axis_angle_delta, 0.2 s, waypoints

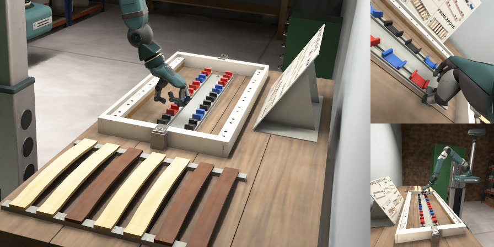R 82 -524 45, 1 5 -100, -1 -100 -5, 21, tips 16 22 106, 17 72 108, 6 44 75. Base. Camera -1364 -928 649, 89 22 -40, 27 -96 7

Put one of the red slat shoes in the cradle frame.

position: 0.0 0.1 -1.4; rotation: 0.17 -0.84 0.51 0.2; thumb: 0.0 0.0 0.0; index: 0.0 0.0 0.0; middle: 0.0 0.0 0.0
base: 0.0 0.0 0.0
